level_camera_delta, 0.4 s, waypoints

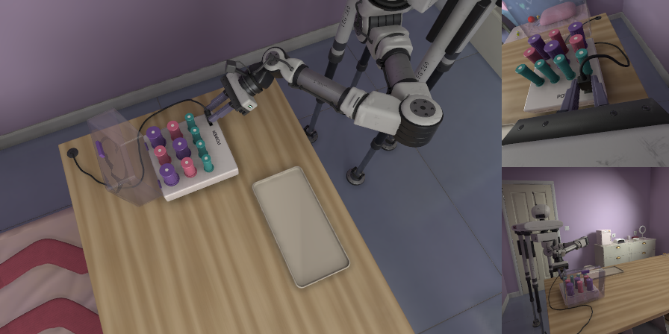R -110 870 540, -79 50 -36, -40 2 92, 23. Base. Camera 959, 0 92 40, 100 0 0

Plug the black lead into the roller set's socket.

R500515499500500500478 B500500500
